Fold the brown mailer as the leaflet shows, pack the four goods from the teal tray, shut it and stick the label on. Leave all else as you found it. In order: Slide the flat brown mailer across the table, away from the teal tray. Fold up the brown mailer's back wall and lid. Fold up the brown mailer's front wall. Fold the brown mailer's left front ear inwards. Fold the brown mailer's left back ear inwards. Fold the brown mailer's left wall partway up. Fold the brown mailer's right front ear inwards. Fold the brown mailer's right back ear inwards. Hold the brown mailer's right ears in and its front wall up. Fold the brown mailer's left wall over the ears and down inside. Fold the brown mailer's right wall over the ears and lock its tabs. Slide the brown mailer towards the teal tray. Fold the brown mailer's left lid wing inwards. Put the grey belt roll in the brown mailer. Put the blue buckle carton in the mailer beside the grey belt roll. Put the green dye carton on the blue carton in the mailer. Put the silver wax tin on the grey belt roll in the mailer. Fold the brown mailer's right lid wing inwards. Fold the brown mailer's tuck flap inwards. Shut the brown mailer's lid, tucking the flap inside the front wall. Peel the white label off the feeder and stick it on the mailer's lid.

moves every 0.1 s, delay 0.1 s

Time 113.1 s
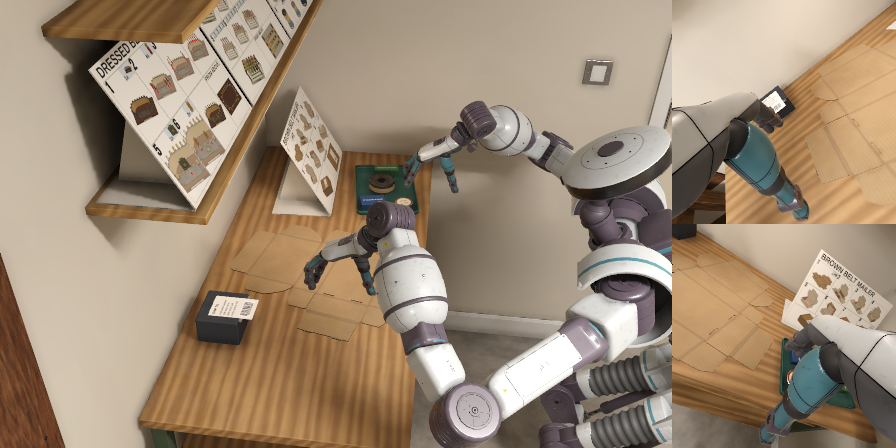C535 R577789715499600500404500528119t521486652i530630654m506630655e681793769 L507781589500600500596500472119t522514652i530370654m506370654e565779483

hold
B501497506
B503491520
B506482540
B508475554
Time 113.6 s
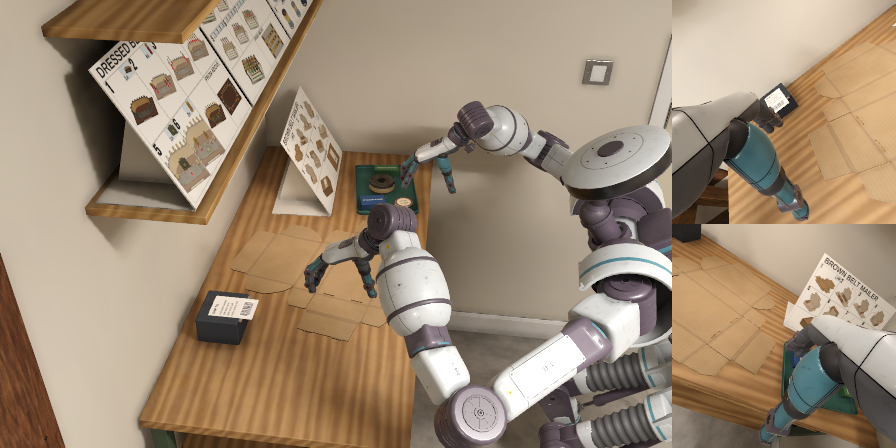C535 R573788713499600500403499524119t521486652i530630654m506630655e677793770 L508781584500600500597500475119t522514652i530370654m506370654e567779482

B509473560
B509475555
B507481543
B503489523
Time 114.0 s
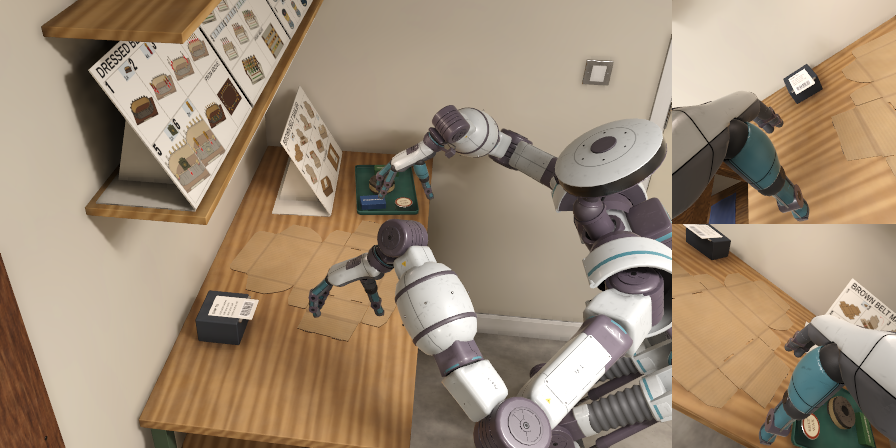C535 R555789703500600500400500509119t521486652i530630654m506630655e649793775 L511781565500600500600500490119t522514652i530370654m506370654e585779473

hold
hold
hold
hold
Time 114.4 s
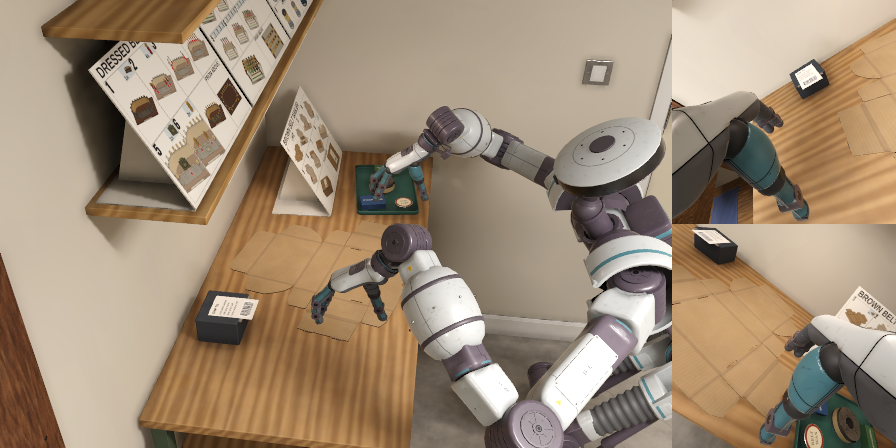C535 R552788701499600500400499506119t521486652i530630654m506630655e642793776 L512781562500600500600500493119t522514652i530370654m506370654e590779471

hold
hold
hold
hold
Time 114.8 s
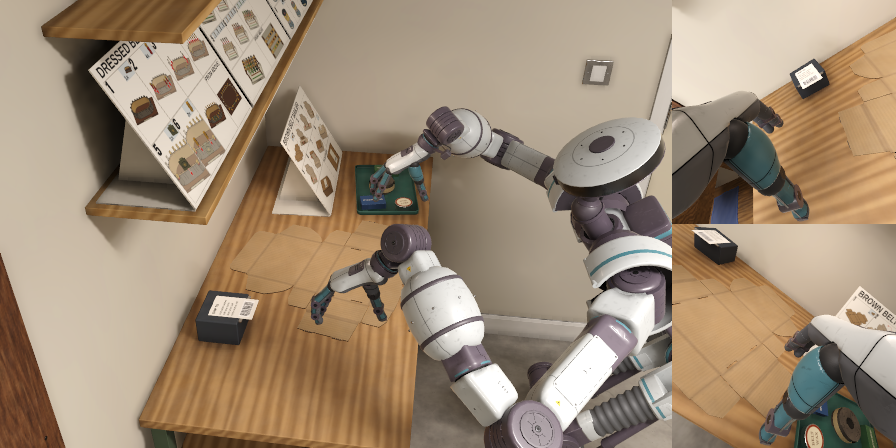C535 R552789701499600500400500506119t521486652i530630654m506630655e642793776 L512781562500600500600500493119t522514652i530370654m506370654e590779471

R500498500 L500498500
R500495500e502493501 L500495500e498502503
R500490500e503486501 L500489500e498501505
R501484500e504481501 L501485500e498496506
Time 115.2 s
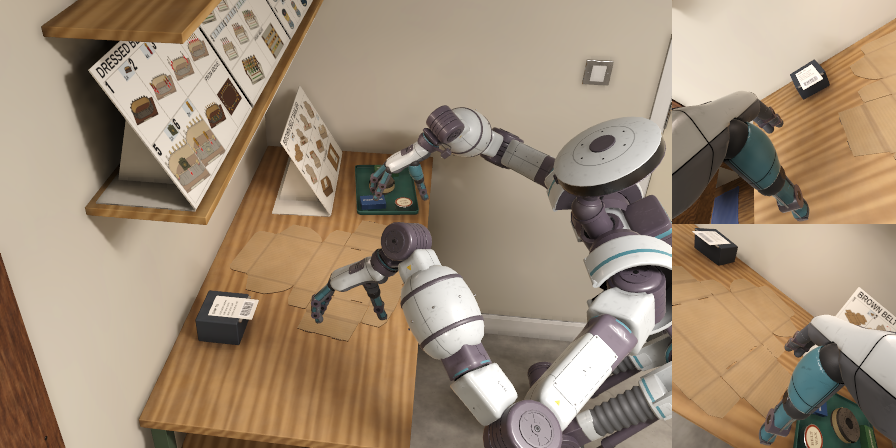C535 R552787701499600500400499506119t521486652i530630654m506630655e642792776 L512779562500600500600500493119t522514652i530370654m506370654e590779472

R501481500e503478501 L501481500e499491506
R500477500e502476500 L500478500e498488506
R500474500e501475500 L500473500e498485507
R500472500500500501500e500475499 L500472500e498483507
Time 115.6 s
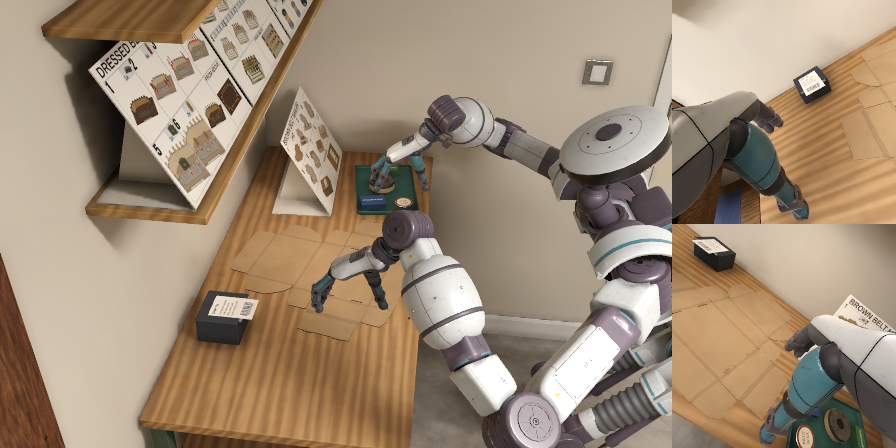C535 R552778701499600500400499506119t521486652i530630654m506630655e643783776 L512771562500600500600500493119t522514652i530370654m506370654e589776474

R500473500e500475499 L500473500500500501500e498482506
R500477500e501477500 L500477500e500483504
R500479500e501479500 L500479500e500484504
R500480500e501479499 L500479500e500483504
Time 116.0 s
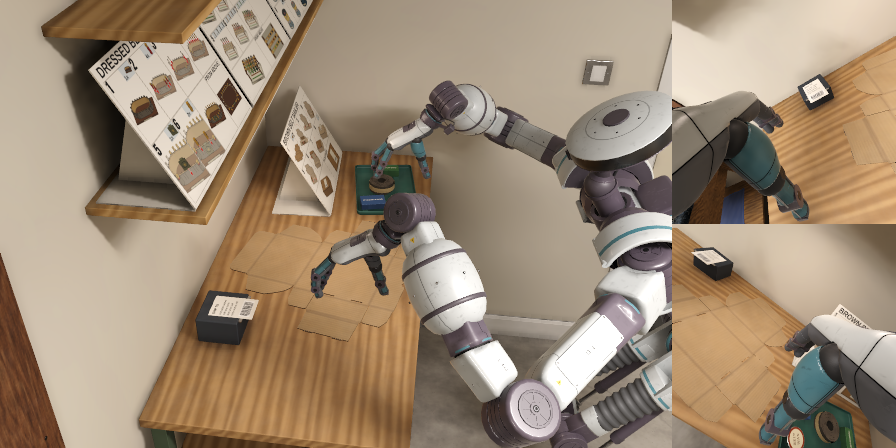C535 R552768701499600500400499506119t521486652i530630654m506630655e643773776 L512760562499600500600501493119t522514652i530370654m506370654e589770477

R500478500e501478499 L500479500e500482504
R500478500e502477500 L500478500e501481503
R500477500e501477499 L500477500e500480504
R500478500e502477500 L500478500e501481504
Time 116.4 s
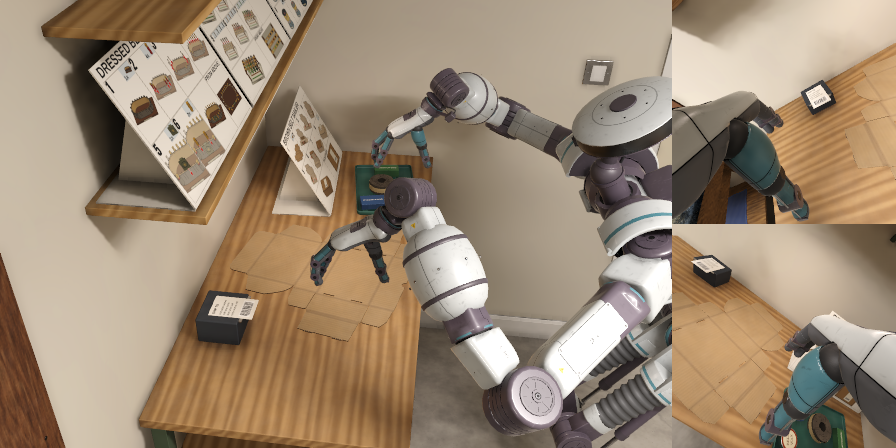C535 R552759701499600500400499506119t521486652i530630654m506630655e643764775 L512751562499600500600501493119t522514652i530370654m506370654e589762478

R500476500e502476499 L500476500e501479504
R500475500e503474500 L500474500e501478503
R500476500e503475500 L501475500e502478503
R500476500e503475500 L501476500e502478503
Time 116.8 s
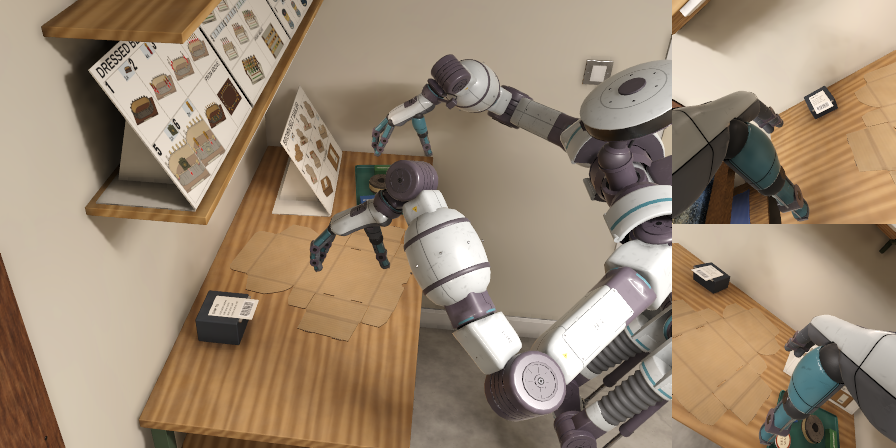C535 R552749701499600500400499506119t521486652i530630654m506630655e644755775 L512741562499600500600501493119t522514652i530370654m506370654e589754480

R500477500500500501500e504475499 L500477500e503478503
R501476500e505474500 L500477500e504478503
R501476500e505474499 L500476501500500501500e504477503
R501476500e505473499 L501476501e505477503
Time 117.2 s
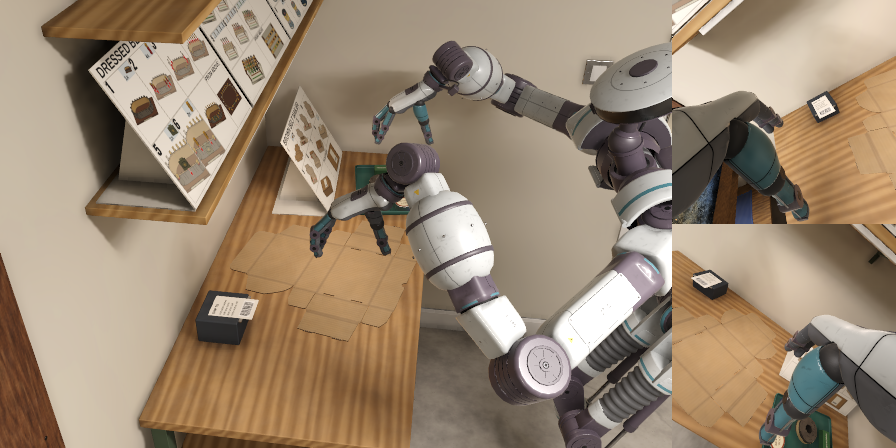C535 R552740701498600500400498506119t521486652i530630654m506630655e645744775 L512731562499600500600501493119t522514652i530370654m506370654e590745481

R500477500e505473499 L501476500e506476503
R500476500e506472499 L501476499e506476503
R500477500e506473498 L500477499e507476503
R501478499e507474498 L500478500e507476504
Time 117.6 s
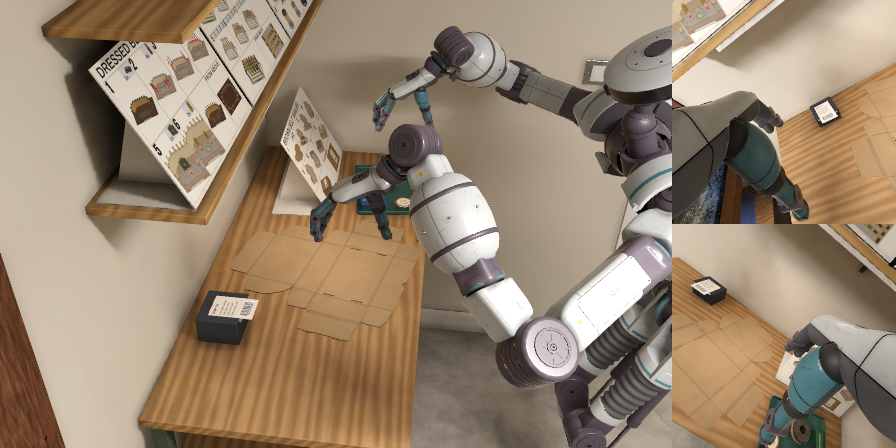C535 R553730701498600500400498506119t521486652i530630654m506630655e647733774 L513721562498600500600502493119t522514652i530370654m506370654e592735482

R501478500e508474498 L500478500e508477505
R500479500e508474497 L501479501e509478506
R500481500e509474497 L500482500e511478506
R500486500e510476496 L500486500e513480506
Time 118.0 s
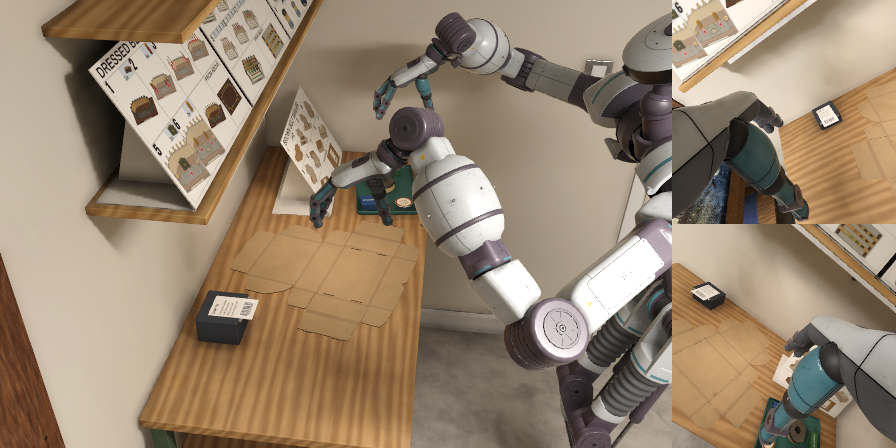C535 R553721700498600500400498506119t521486652i530630654m506630655e650722773 L513712562498600500600502493119t522514652i530370654m506370654e596726484

R499491501500500500500e510480496 L499492500500500499500e512485506
R499496500500500499500e506487497 L499498500e508493507
R498502500e502495498 L497504500500500499500e503502506
R498504500500500499500 L497506500e499505504
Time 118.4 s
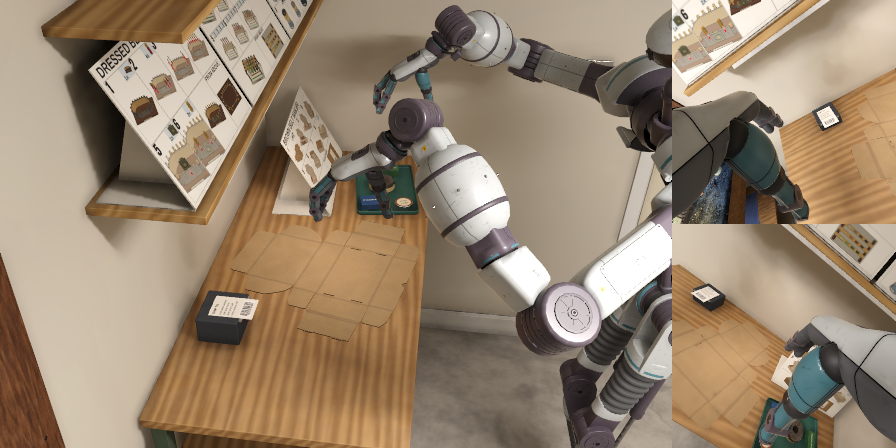C535 R553718701499600500400499506119t521486652i530630654m506630655e654714772 L513710562499600500600501492119t522514652i530370654m506370654e600719487

hold
hold
hold
L502497500500500500500
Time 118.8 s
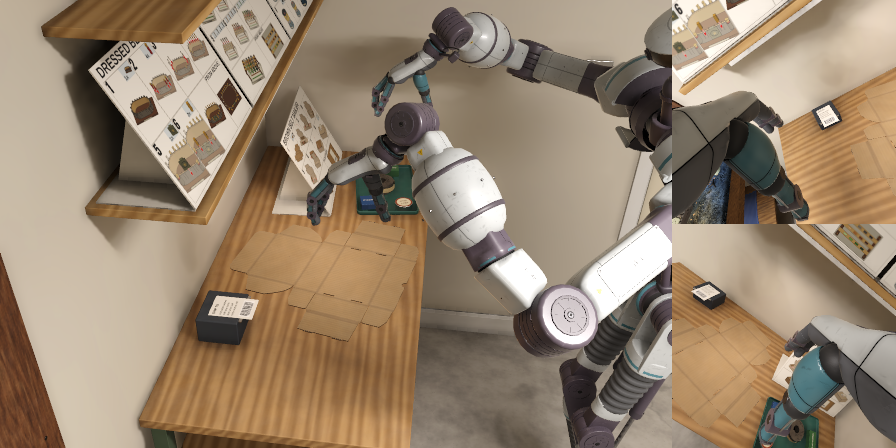C535 R552719701500600500400500506119t521486652i530630654m506630655e653715771 L511711562500600500600500493119t522514652i530370654m506370654e600721487

L501498500
R500500498499500500500
R499501495497500500500
R500502492494501499500
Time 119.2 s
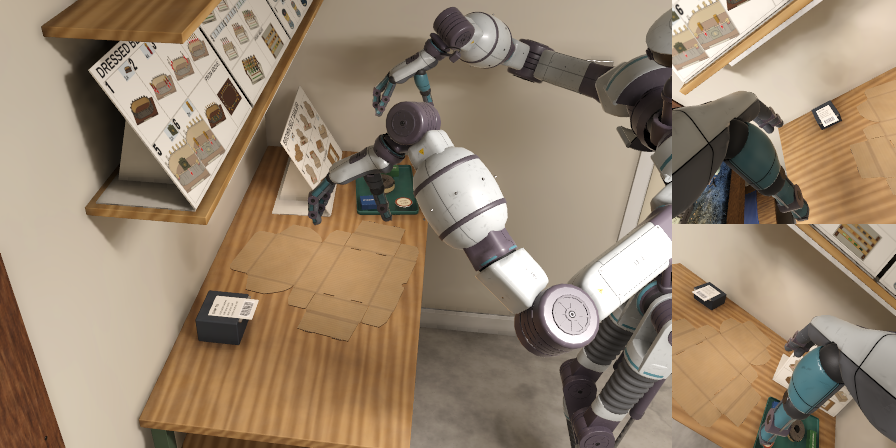C535 R552719700500600499400500506119t521486652i530630654m506630655e653715771 L512711562500600500600500493119t522514652i530370654m506370654e600721487

R501503488491502499500e502500501
R501504484488503498500e502500501
R501505479485503497500e502502500
R501505475481504496500e502505500
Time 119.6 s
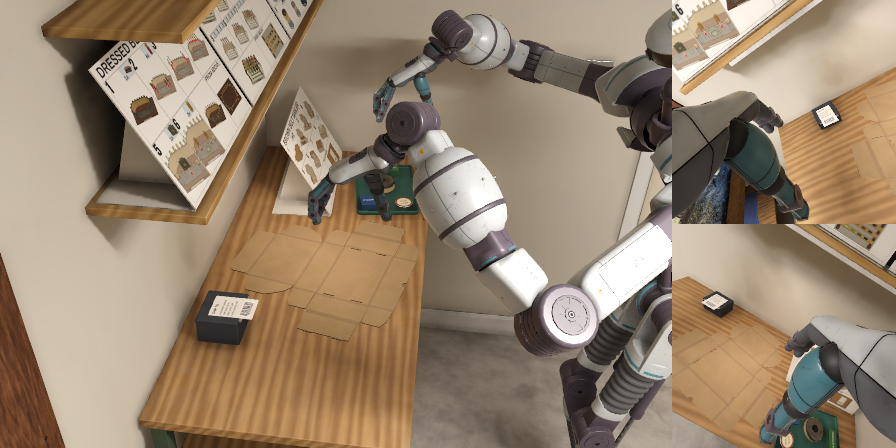C535 R552721694502599485400503509119t521486652i530630654m506630655e654715772 L512711562500600500600500493119t522514652i530370654m506370654e600721487

R502505473478505495500e504505500
R503505471476506493500e504507501
R503500468473508491500e504506500
R504499467470510489500e505507500
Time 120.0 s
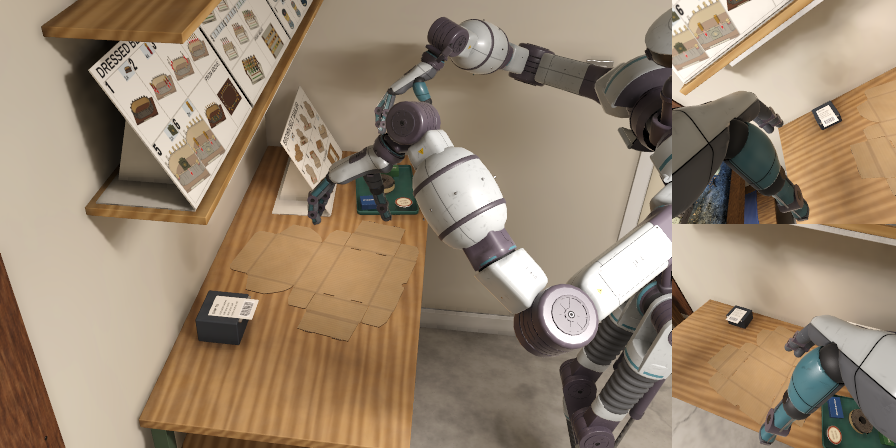C535 R553722681508589456402515513119t521486652i530630654m506630655e655717772 L512711562500600500600500493119t522514652i530370654m506370654e600721487

R503495466468511487500e506508501
R502492468466512484500e506508501
R501488470463513481500e506509500
R499483474462515478500e508509501
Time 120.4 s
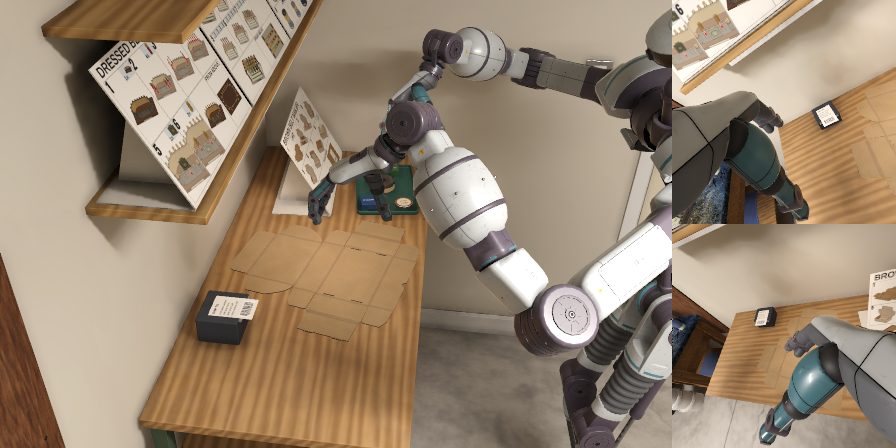C535 R555719666513559420410541515119t521486652i530630654m506630655e656721771 L512711562500600500600500493119t522514652i530370654m506370654e600721487

R496481478461516475500e508510501
R492478484460517472500e508510500
R487477491458518469500e509510500
R483478499457518466500e509510501
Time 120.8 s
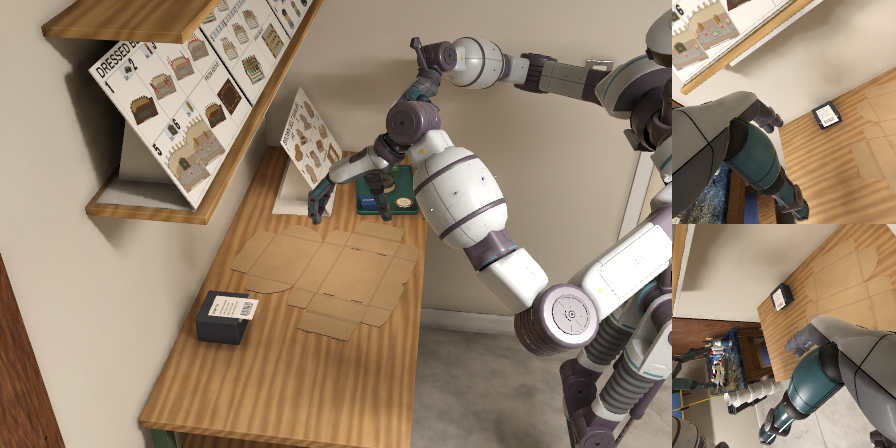C535 R552708657504504400434575501119t521486652i530630654m506630654e659724771 L512711562500600500600500493119t522514652i530370654m506370654e600721487

R479483506457517463500e509511501
R474486514457517461500e509511500
R471489522456517460500e510510500
R469499528456516458500
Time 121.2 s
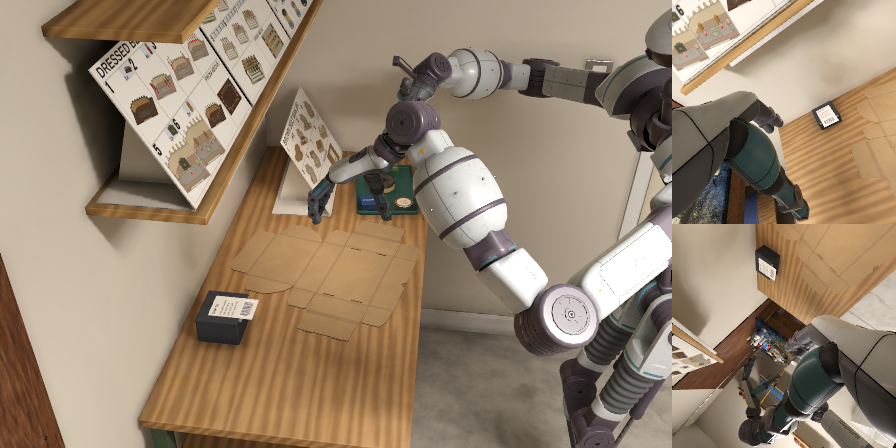C535 R541698661469453417474588460119t521486652i530630654m506630654e662728772 L512710562500600500600500493119t522514652i530370654m506370654e600721487

R468509533456516457500
R467514537456515457500
R469524540455515457500
R471535541455514458500
